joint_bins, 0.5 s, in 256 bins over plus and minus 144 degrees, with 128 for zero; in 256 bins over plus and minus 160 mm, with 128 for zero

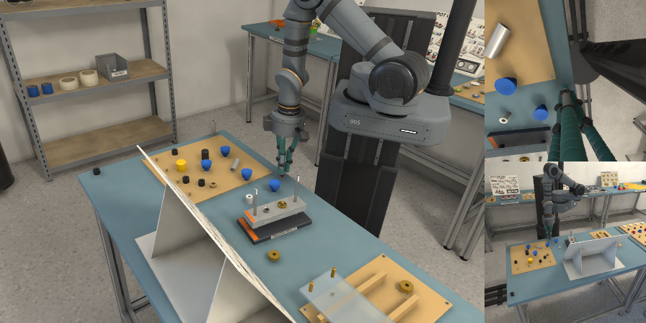R joints -19 129 49 129 5 1 -25, 117 -215 25, 0 0 -100, -100 1 0, 10. Torso joints 869. Base. Camera 1089 20 678, -79 -30 -54, -37 93 2

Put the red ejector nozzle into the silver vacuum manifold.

131 124 121 132 124 131 131 12 128 128 128 128
